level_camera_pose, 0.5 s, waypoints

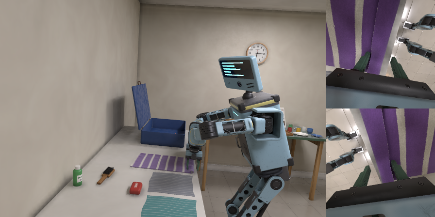R 265 647 1671, -1 100 0, -99 -1 13, 60. L 246 646 1517, 0 100 0, 99 0 -13, 60. Base. Camera 662, 1 16 99, 100 -6 0
R566662668499600500401499513060 L561662629500600500599500487060 B500500500

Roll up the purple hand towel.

R573662667500600501400500508060 L570662628501600500600499493059
